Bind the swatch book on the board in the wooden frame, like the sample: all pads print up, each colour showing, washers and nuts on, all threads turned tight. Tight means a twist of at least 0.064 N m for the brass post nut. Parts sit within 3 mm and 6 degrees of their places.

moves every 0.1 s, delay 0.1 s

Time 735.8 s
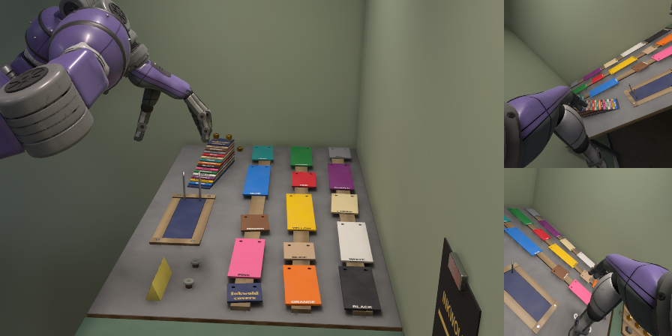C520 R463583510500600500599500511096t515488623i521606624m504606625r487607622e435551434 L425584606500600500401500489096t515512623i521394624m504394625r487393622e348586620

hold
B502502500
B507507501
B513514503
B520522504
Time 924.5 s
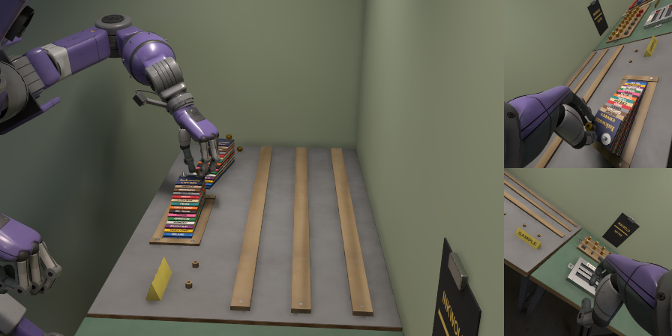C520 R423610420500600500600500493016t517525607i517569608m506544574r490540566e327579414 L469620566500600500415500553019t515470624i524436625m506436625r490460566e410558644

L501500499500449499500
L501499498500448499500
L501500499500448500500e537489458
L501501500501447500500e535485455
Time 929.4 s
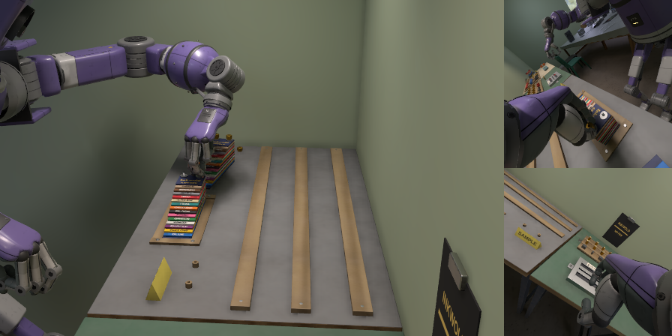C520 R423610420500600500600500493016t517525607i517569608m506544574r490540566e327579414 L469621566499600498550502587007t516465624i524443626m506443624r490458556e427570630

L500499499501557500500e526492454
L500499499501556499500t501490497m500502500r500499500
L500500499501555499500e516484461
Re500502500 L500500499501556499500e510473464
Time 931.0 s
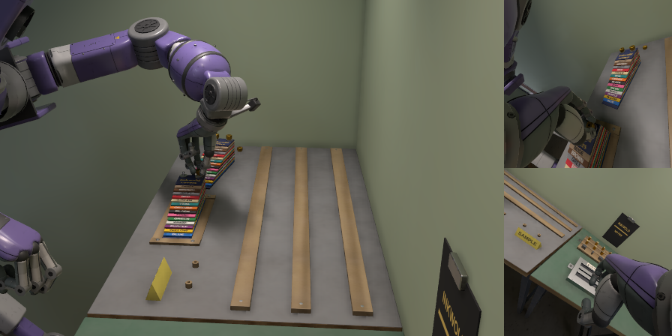C520 R423610420500600500600500493016t517525607i517569608m506544574r490540566e327579414 L469620566498600501572502431007t515464624i525442626m507441625r490457556e441556599

L500500501501449499500t501502500i500498500m500498500e497507516
L500500501500448500500t500503500i500498500m500498500e495505521
L501500502500448500500t500503500i500497500m500497500
L500500502500447500500i500497500e487500534
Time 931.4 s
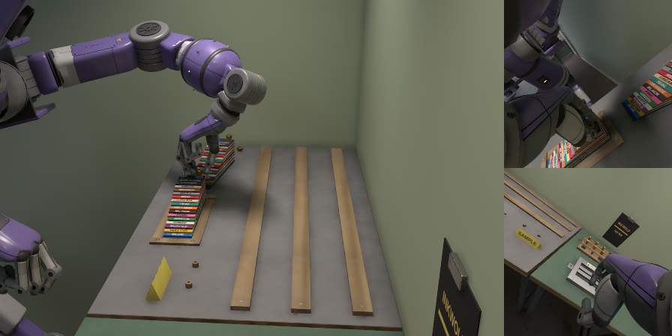C520 R423610420500600500600500493016t517525607i517569608m506544574r490540566e327579414 L469620566499600500599501485012t516467624i525440626m507440625r490457556e440558604

L500500501500447500500i499497500m500498500r500502505
L499500501500448500500r500503506e477504544
L499500501500447500500t500501500r500503507
L499500501499447499500r500501505
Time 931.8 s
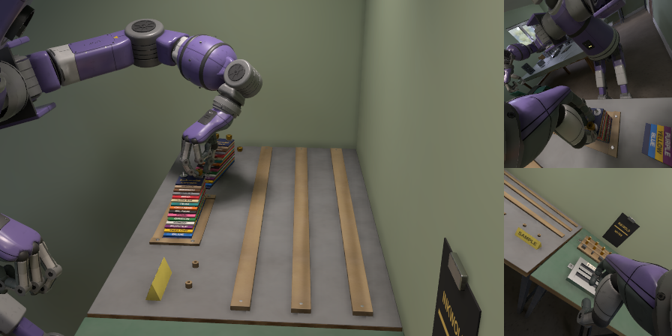C520 R423610420500600500600500493016t517525607i517569608m506544574r490540566e327579414 L470620566499600500576501565017t515469624i524436626m507437625r490459560e433559620

L499500501500447499500r500500504
L498500501500449499500
L499500500499451499500
L499499499499453499500
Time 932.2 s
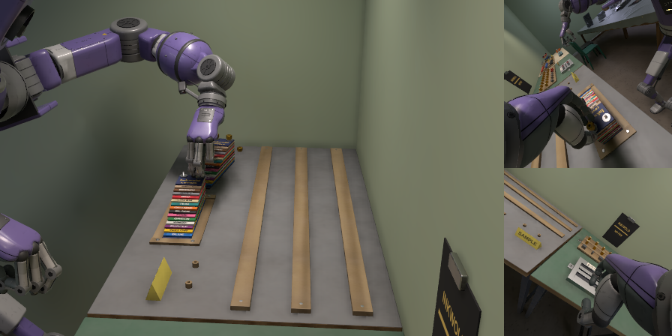C520 R423610420500600500600500493016t517525607i517569608m506544574r490540566e327579414 L469620566499600500508500600018t515470624i524436626m507437625r490460565e420559637

L499500499500456500500
L498500499500462500500e486489507
L498500499500464500500e491496505
L499500500499465500500e496506504
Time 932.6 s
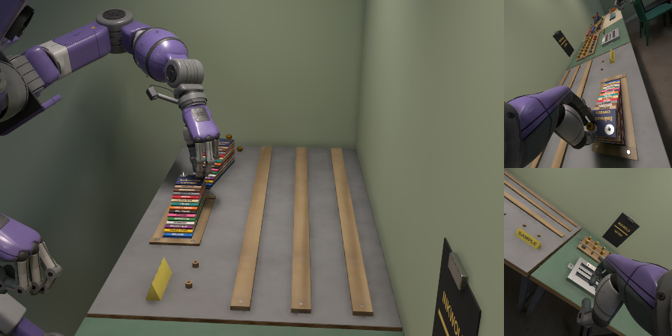C520 R423610420500600500600500493016t517525607i517569608m506544574r490540566e327579414 L469621566501600500448500585018t515470624i524436626m507437625r490460566e411555642

L500500500500463500500e502515503
L501500500500461500500e510518497
L502499499500456499500
L501499499500451499500
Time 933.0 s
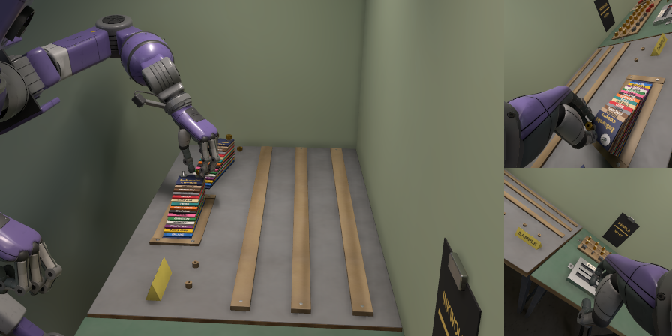C520 R423610420500600500600500493016t517525607i517569608m506544574r490540566e327579414 L468621566500600500411500546018t515470624i524436626m507437625r490460566e411559643

L501500499500448499500
L501500499500447500500
L501500499500447500500e536488453
L500501499501448500500e532489452
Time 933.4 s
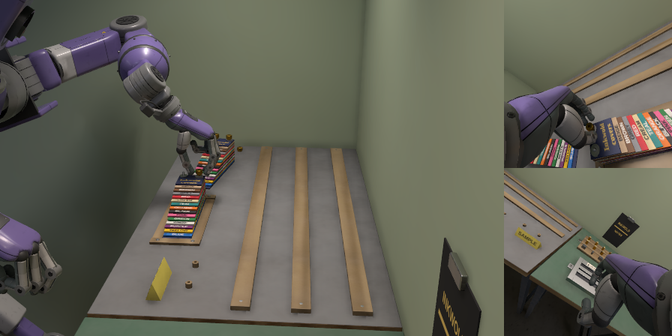C520 R423610420500600500600500493016t517525607i517569608m506544574r490540566e327579414 L469620566501600500403501474018t515470624i524436626m507437625r490460566e424557632

L500500499501448501500e526488453
L500500499501447501500e520483453
L501499500501447501500e514481456
L501500500501448500500e510485461
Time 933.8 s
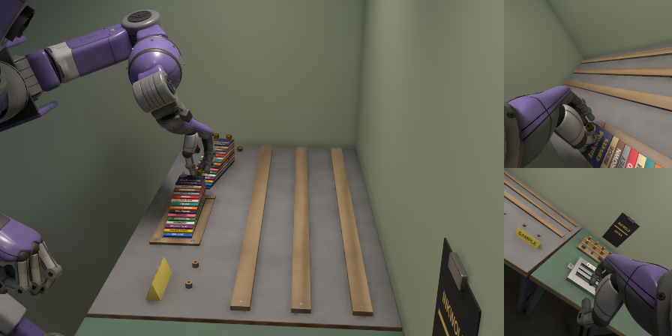C520 R423610420500600500600500493016t517525607i517569608m506544574r490540566e327579414 L469620566501600501449501414018t515470624i524436626m507437625r490460566e435552612

L500500500501451500500e506487467
L500500500500455500500e504491474
L500500499500459501500e498477465
L500500500500463501500e491463453
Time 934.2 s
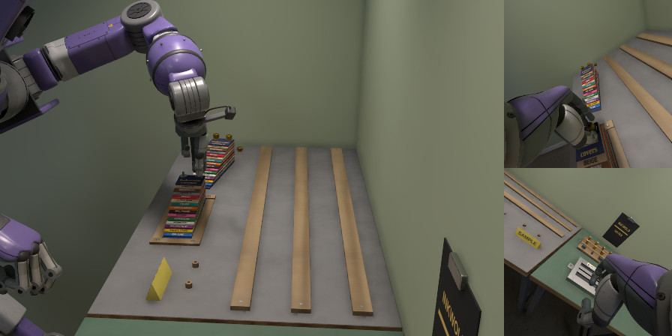C520 R423610420500600500600500493016t517525607i517569608m506544574r490540566e327579414 L469620566500600502518502402018t515470624i524436626m507437625r490460566e438546598

L502498500500473499500e490470462
L501498500500487499500
hold
hold
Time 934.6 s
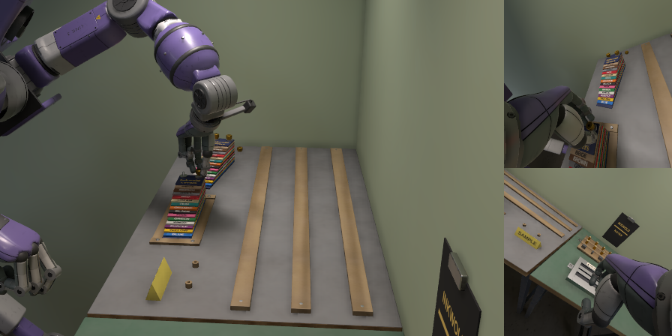C520 R423610420500600500600500493016t517525607i517569608m506544574r490540566e327579414 L469620565499600502555502416018t515470624i524436626m507437625r490460566e435536584

hold
L500501500500502500500t500497501i500507500m500505500
L500502500500503500500
L500501500500503500500t500496500i499508499m500505500
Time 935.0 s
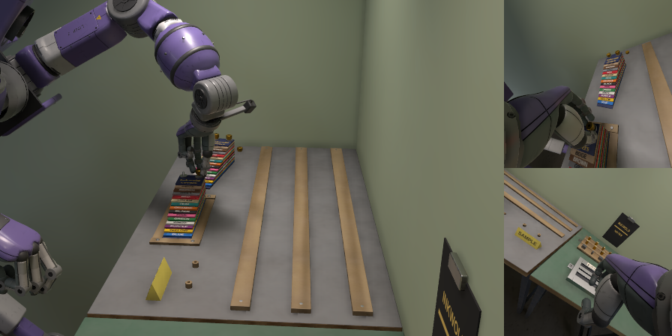C520 R423610420500600500600500493016t517525607i517569608m506544574r490540566e327579414 L469620566499600502554502416017t515470624i524437626m507437625r490460566e436536584

L500500500500504500500t500494500i499508499m500500499e501502505
L500500499500512500500i499502499e501504511
L499501499500523500500t500499499i499503499m500502499e501506517
L499501500500538501500t500495498i499504498m499505499e500507526
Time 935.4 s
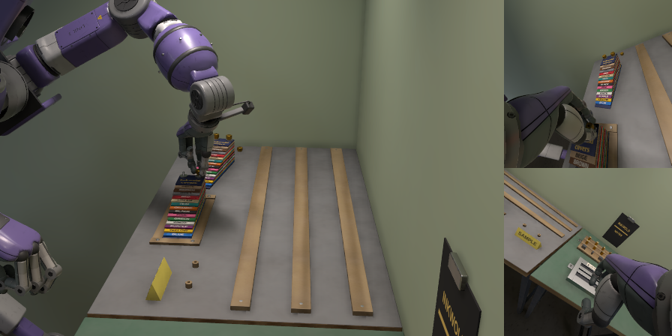C520 R423610420500600500600500493016t517525607i517569608m506544574r490540566e327579414 L469620566499600502549502413009t515466625i524443626m507440625r490460566e436537587

L499500500500549501500t500492496i499507497m499507498r500500497e499509534
L499500500499555500500t500489496i499508497e496510539
L499500500499554500500r500500497e493513543
L499499499500555499500r500500497e490515547
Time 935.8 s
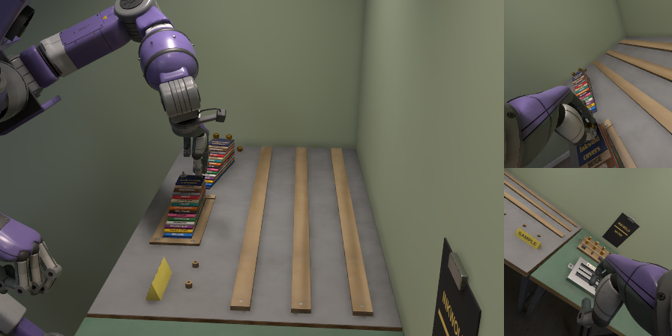C520 R423610420500600500600500493016t517525607i517569608m506544574r490540566e327579414 L469621566499600502482502402006t516465624i524443625m506443625r490460563e435541600

L500499500500555499500e485518550
L500500500499555500500r500500497e479523555
L500500501499554500500
L500499501500554500500r500499497
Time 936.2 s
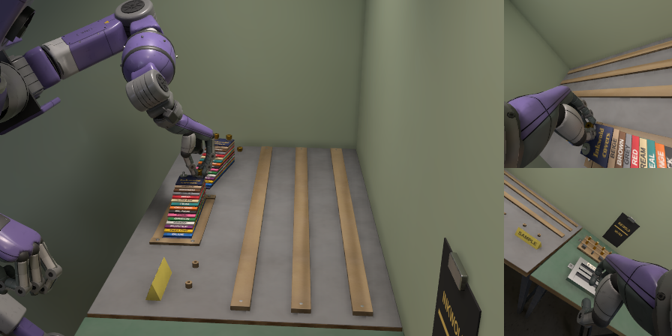C520 R423610420500600500600500493016t517525607i517569608m506544574r490540566e327579414 L469621566501600501416501446006t515464624i524444625m506442625r490460560e429549621

L500499500500554500500e465524546
L500499501500553500500
L500500501499550500500r500499498
L500500501500545500500
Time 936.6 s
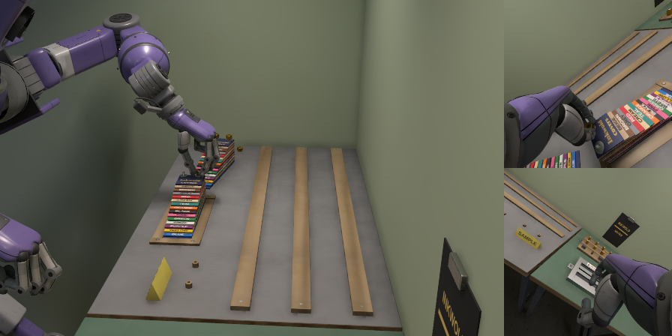C520 R423610420500600500600500493016t517525607i517569608m506544574r490540566e327579414 L469621566501600500403501522006t515464624i524444625m506442625r490459558e415558640

L501500501500542500500
L501500500499540500500i498506498r500499499
L502499500499541500500
L501499500500541500500e510519497
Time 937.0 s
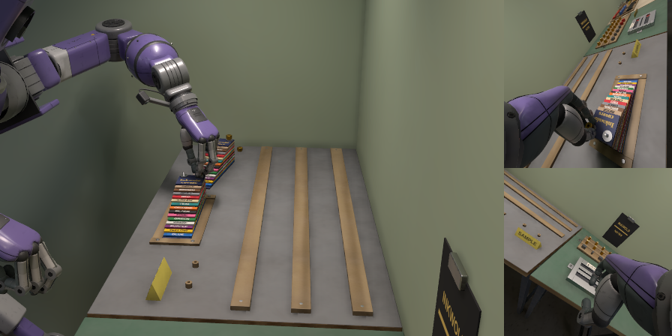C520 R423610420500600500600500493016t517525607i517569608m506544574r490540566e327579414 L469621566500600499434501575006t515465624i524444625m506443625r490458556e410562645

Re500500499 L501499500500543500500e517525491
L500500500500549500500
L501500500500554500500
L501499499500556500500
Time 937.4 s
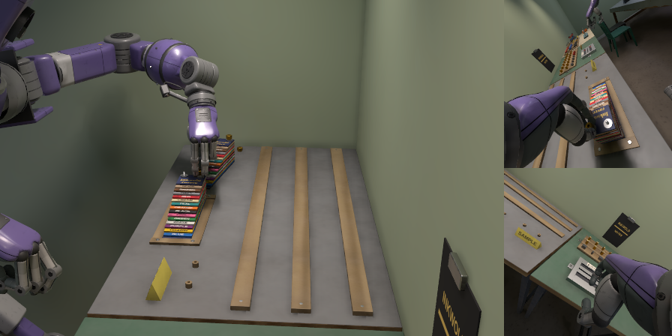C520 R423610420500600500600500493016t517525607i517569608m506544574r490540566e327579414 L469621566500600499492501600006t515465624i524444625m506443625r490457555e417570641

L501499499500556500500e536502461
L500500499501556500500
L500500498501557500500e532494453
L500500498502558500500
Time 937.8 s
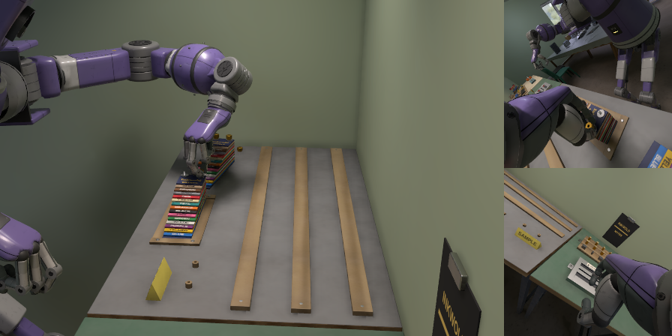C520 R423610420500600500600500493016t517525607i517569608m506544574r490540566e327579414 L470621566500600498565502576006t516465624i524444625m506443625r490457555e431572626

L500499498502556500500t499490497m501503499e522491456
L500499498502557500500e517477457
Re500499499 L500499498502557499500e511469462
L500499498501556499500e506471469
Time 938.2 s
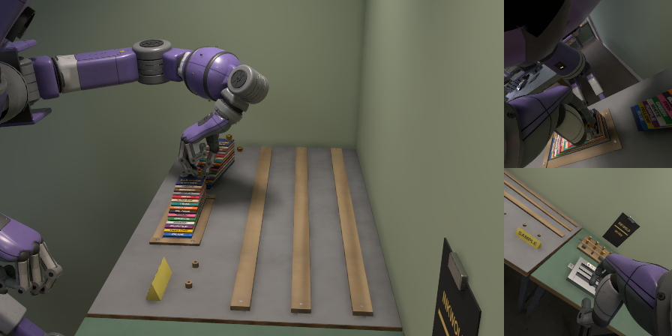C520 R423610420500600500600500493016t517525607i517569608m506544574r490540566e327579414 L469621566498600499600502503006t516465624i524444625m506443625r490457555e440567609

L499499499501554500500e503477477
L499499499502546500500
L500499499502535499500
L500499499502519499500
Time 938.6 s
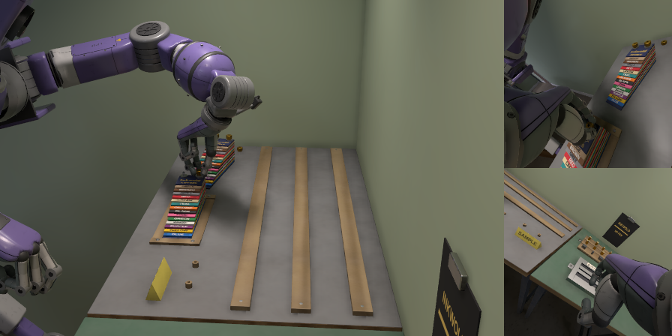C520 R423610420500600500600500493016t517525607i517569608m506544574r490540566e327579414 L469621566498600500575501434006t516464624i524443626m507442625r490457555e441558600

hold
hold
L500499499501493499500t499492498
L501499500501483499500t500496499i499503499m500502499e500500499
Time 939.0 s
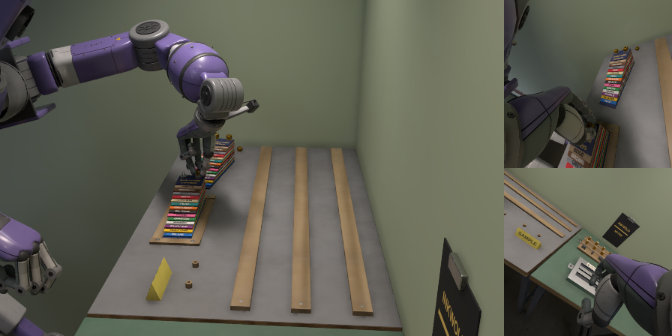C520 R423610420500600500600500493016t517525607i517569608m506544574r490540566e327579414 L469621566498600501564502423006t516464624i524443626m507442625r490457555e441557599

L501499500501468500500t500501500i500499500m500499500
L500499500501455500500e498505508
L500500501501448500500t500502500i500498500m500499500
L500499501501448499500t500502500i500498500m500498500e495505521
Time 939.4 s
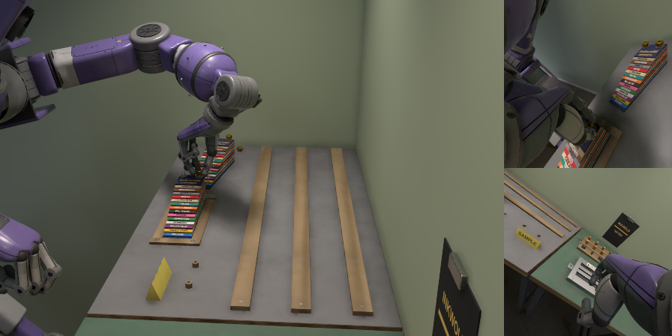C520 R423610420500600500600500493016t517525607i517569608m506544574r490540566e327579414 L469621566498600500590502457009t515465624i525441626m507440625r490457555e441559601

L500500501500447500500t500504500i500497500m500496500
L500500501500447500500i499497500e485500535
L500500501500449500500t500501500r500500501
L500499501500448500500t500501500i499498500r500501505e477497541
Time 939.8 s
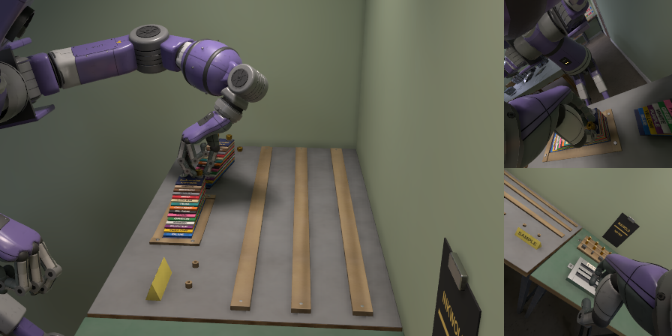C520 R423610420500600500600500493016t517525607i517569608m506544574r490540566e327579414 L470621566498600500595501532016t515469624i525438626m507437625r490457555e438561612

L499500501500448500500
L499500502500447500500r500501505
L499500501500447499500r500501505
L498500501500448499500r500501505
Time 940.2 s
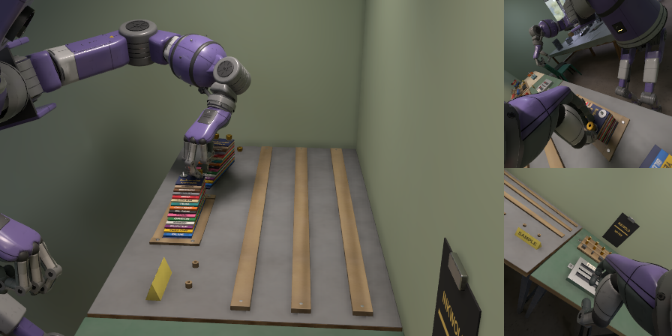C520 R423610420500600500600500493016t517525607i517569608m506544574r490540566e327579414 L470621566499600500545501589018t515469624i524436626m507436626r490458560e427560629

L498500500500449499500r500501504
L498500500500452499500e473484518
L499500500499457499500
L499500499499463500500e486489507
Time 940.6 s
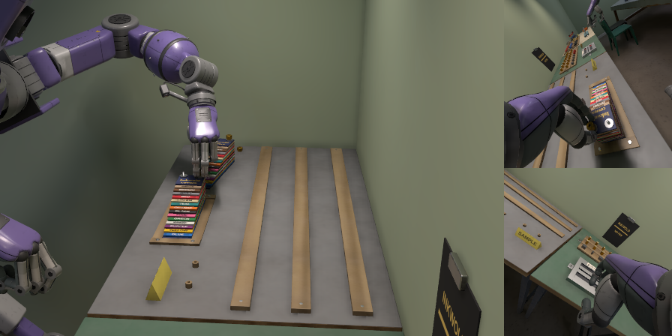C520 R423610420500600500600500493016t517525607i517569608m506544574r490540566e327579414 L469621566500600500481500598018t515470624i524436626m507436626r490460565e414556641

L498500499499466501500e492499505
L499500499500465500500e497508504
L500500499500463500500e502514503
L501500500500461500500e509517498
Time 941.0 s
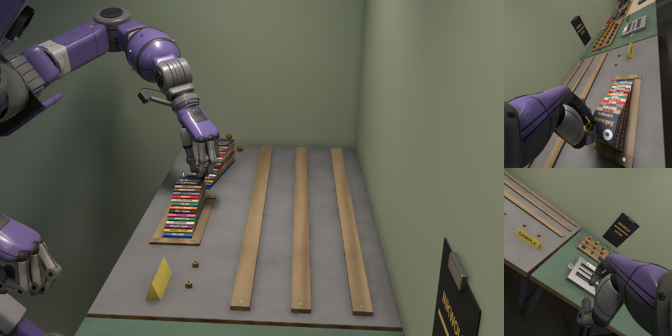C520 R423610420500600500600500493016t517525607i517569608m506544574r490540566e327579414 L469621566500600499429501570018t515470624i524436626m507436626r490460566e410555643

L501499500500456499500e517511490
L501500499500450499500
L501500498500448499500
L501500499501447500500e537487460
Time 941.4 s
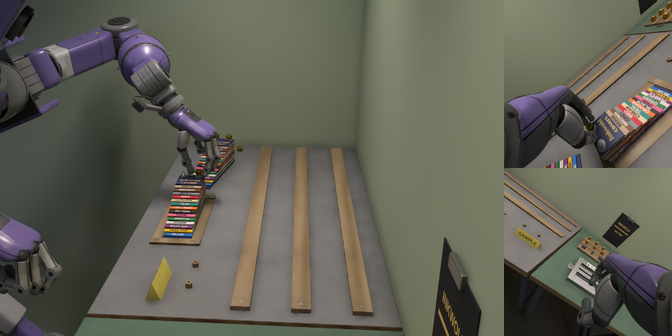C520 R423610420500600500600500493016t517525607i517569608m506544574r490540566e327579414 L469621566501600500401501513018t515470624i524436626m507436626r490460566e416559639

L501500499501446500500e536484454
L501500499501446500500e532486452
L500500499501447501500e527492453
L500500499501447501500e521489454
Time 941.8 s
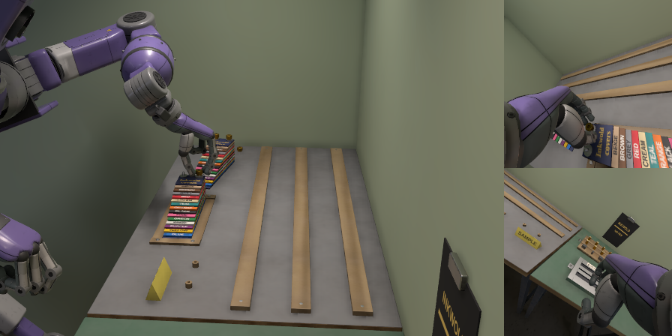C520 R423610420500600500600500493016t517525607i517569608m506544574r490540566e327579414 L469621566502600500420501441018t515470624i524436626m507436626r490460566e431554622

L500501500501446501500e515484456
L501500500501448500500e509481459
L501499500501447500500e507488466
L500500500501449501500e503486468
